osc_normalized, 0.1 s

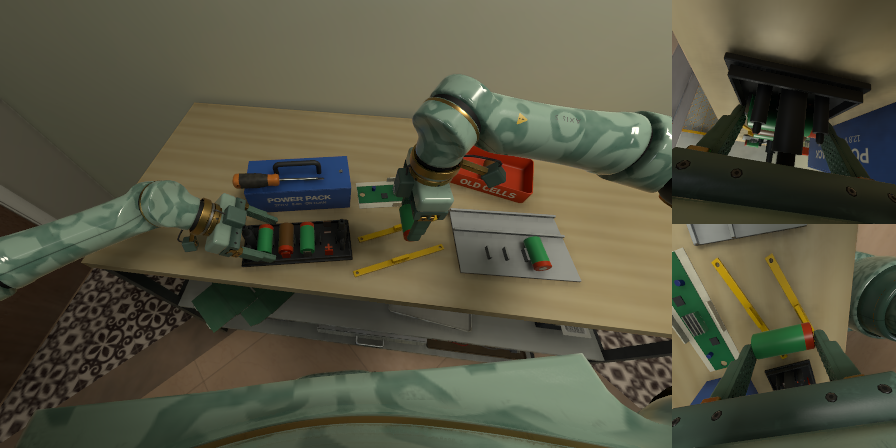R 398 -170 122, 0 0 -100, -100 9 0, 68. L 430 111 30, 1 -73 -68, 100 -2 3, 83. Base. Camera 139 -7 522, 54 -5 -84, -9 -100 0

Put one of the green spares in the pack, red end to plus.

[0.031, 0.150, 0.019, 0.008, 0.000, 0.016, -0.05, 0.000, 0.000, 0.000, 0.000, 0.000, 0.000, -0.49, 0.000, 0.000, 0.000]
